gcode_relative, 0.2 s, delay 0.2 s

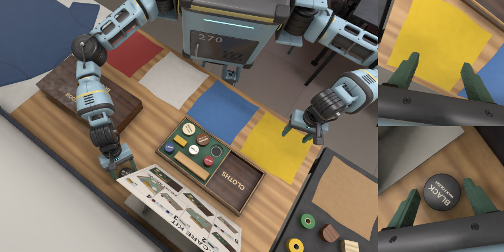R 630 -287 28, 38 32 -87, 65 -76 1, 69. L 413 319 182, 9 -1 -100, -16 -99 -1, 67. Base. Camera 813 -58 969, -42 -2 -91, -17 98 6

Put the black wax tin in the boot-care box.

T1 G91 G1 X-0.4 Y-0.1 Z-0.1 A0.0 B0.0 C0.0 S65.1
